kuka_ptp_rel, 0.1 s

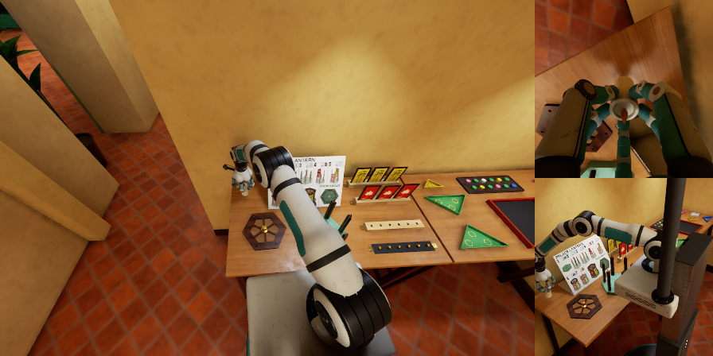R joints -18 71 58 0 50 101, 713 218 936, 1 0 -100, 13 -99 0, 35, tips 0 -25 147, 24 -7 148, 15 21 148, -16 21 148, -24 -8 148. Torso joints 874. Base. Camera 21 179 1815, 64 -9 -76, -13 -99 0

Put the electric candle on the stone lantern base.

PTP_REL {A1 0.83, A2 -3.69, A3 5.19, A4 0.00, A5 -1.49, A6 -0.83}
GRIP(20.7)
